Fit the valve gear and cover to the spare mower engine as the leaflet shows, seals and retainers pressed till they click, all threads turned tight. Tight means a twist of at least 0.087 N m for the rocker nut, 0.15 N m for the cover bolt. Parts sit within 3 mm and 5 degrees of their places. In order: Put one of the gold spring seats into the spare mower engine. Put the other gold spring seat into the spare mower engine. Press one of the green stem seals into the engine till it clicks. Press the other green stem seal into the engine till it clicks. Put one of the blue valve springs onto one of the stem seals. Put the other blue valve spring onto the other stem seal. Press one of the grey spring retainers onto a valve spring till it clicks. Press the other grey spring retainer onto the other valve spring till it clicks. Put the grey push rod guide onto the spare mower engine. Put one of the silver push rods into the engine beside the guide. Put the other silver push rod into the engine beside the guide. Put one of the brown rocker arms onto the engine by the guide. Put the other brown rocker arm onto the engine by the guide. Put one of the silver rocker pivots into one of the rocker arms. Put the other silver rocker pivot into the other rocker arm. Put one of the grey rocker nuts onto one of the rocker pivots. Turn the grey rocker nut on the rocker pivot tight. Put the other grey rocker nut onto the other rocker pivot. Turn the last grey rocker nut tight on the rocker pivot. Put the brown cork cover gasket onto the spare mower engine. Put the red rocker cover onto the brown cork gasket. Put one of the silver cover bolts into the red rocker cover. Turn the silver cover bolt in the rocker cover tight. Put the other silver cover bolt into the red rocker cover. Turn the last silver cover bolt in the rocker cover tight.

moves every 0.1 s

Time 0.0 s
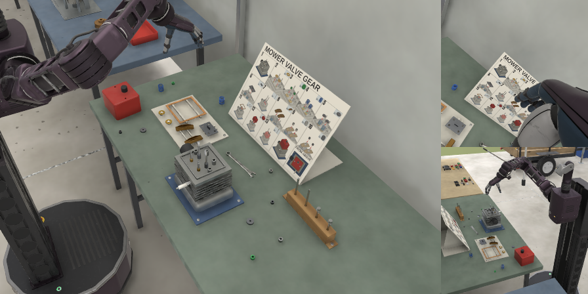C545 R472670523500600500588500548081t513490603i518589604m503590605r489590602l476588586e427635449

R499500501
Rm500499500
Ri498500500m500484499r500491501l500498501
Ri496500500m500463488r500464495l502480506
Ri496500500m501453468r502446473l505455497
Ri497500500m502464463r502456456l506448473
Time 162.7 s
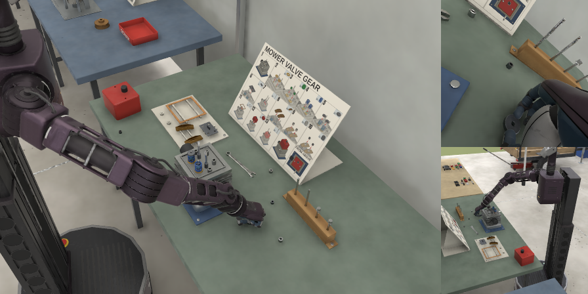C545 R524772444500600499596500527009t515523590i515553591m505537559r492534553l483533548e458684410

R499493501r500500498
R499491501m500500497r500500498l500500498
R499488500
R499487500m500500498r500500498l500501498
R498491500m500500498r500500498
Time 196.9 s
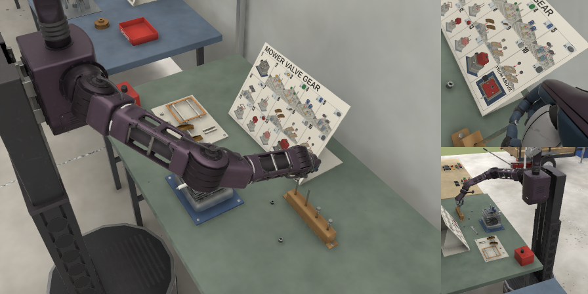C545 R560738463504600508549491587000t515530590i516544592m505537555r492534549l482534544e492675411

hold
hold
R499508501
R499515502499499500500
R499518502
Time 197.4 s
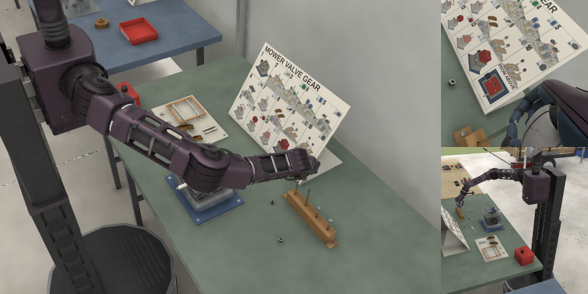C545 R559741463504600507549492587000t515530590i516544592m505538554r492535549l482535544e492676412

R500513501
R499509500
R499506501
R499505501
R499503501t500503499i500497498
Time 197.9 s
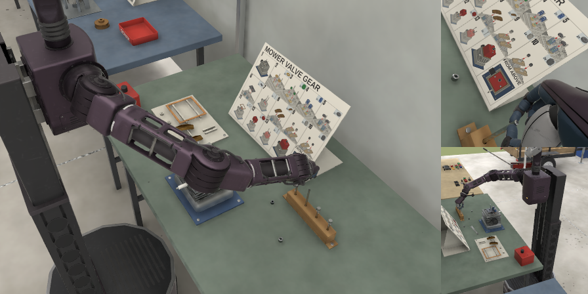C545 R560746464504600507548492587000t515530590i516544592m505538554r492535549l482535544e493679414

Rt500501500i500499500
Rt500499500i500501500
Rt500497500i500503500
Rt500495500i500505500
Rt500492500i499511499m500499504r500500502l500500501
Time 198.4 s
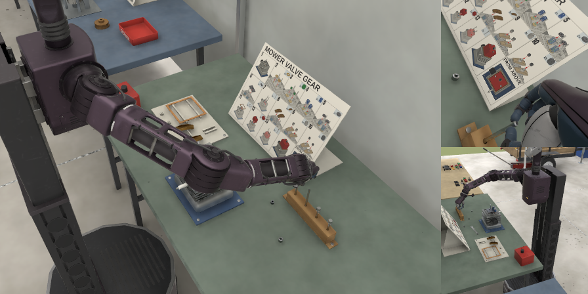C545 R560747464504600507548492587005t515526590i516548592m505537554r492535549l482535544e493680415

Rt500497500i499508500m500500505l501498503
Rm500500505r500499505l500499503
Rm500500505
Rr500499504l500499502
R498499501t500505500i500495500l500499503
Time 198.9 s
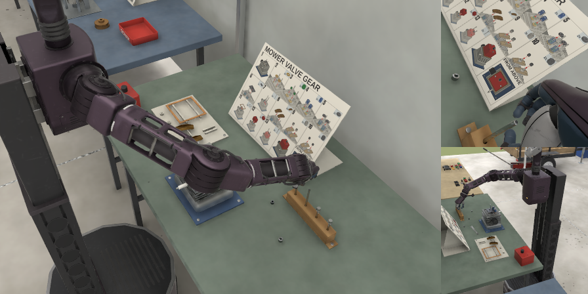C545 R560747464504600507548492587010t515524590i515555592m505537562r492534554l482533548e493680415

Rm500500501r500500502
Ri500495500
Ri501495500
Ri501495500
Rt500501500i501494500
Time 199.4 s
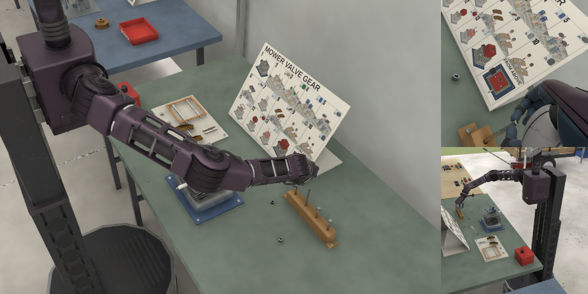C545 R560747464504600507548492587000t515529590i516547592m505537562r492534556l482533550e493680414

Rt500503500i501495499
Rt500504500i500496499
Rt500502499i500498498r500500499
Rt501503497i501496497m500500497r500500497l501501498
Ri501496497
R499498501t501505498i501495498
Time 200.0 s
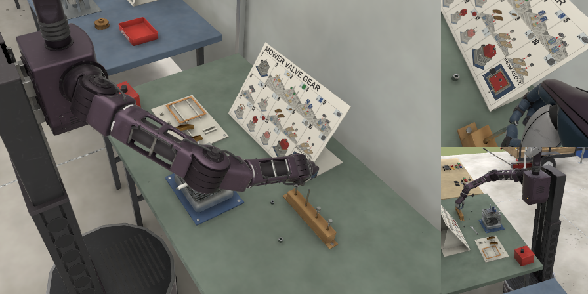C545 R560747464504600507548492587000t515530590i516544591m505537560r492534553l482533548e493680414

R499496501m500500497r500500498l500500498
R499494500
R498493500
R498490500m500500497r500500498l500500498
R499488501
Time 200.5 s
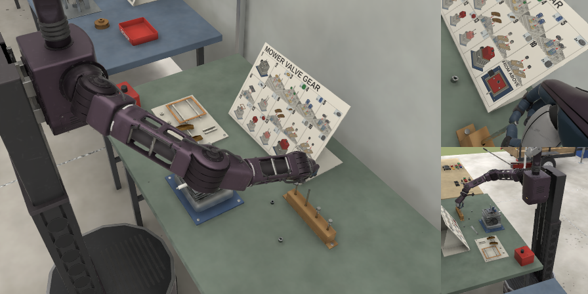C545 R559744464504600507548492587000t515530590i516544592m505537557r492534551l482533546e492678413

R499484501
R499482501m500501499r500501498l500501499
R498487500
hold
R499498501
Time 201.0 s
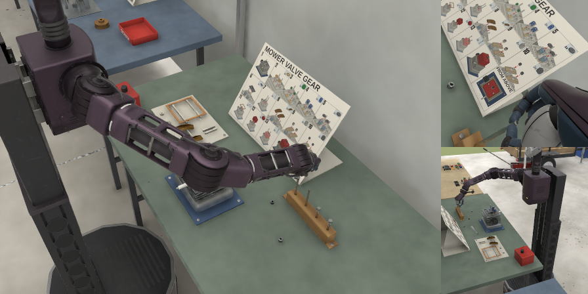C545 R559738464504600507548492587000t515530590i516544592m505538554r492535549l482534544e492675412

hold
R499499501
R499497501
R498493500
R499487500
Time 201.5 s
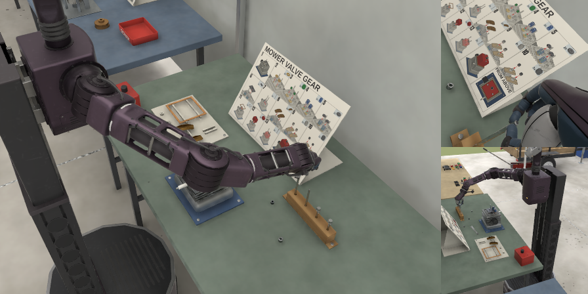C545 R560737464504600507548492587000t515530590i516544592m505538554r492535548l482535544e492675411

R498482500
R499483501
R499490501
hold
hold
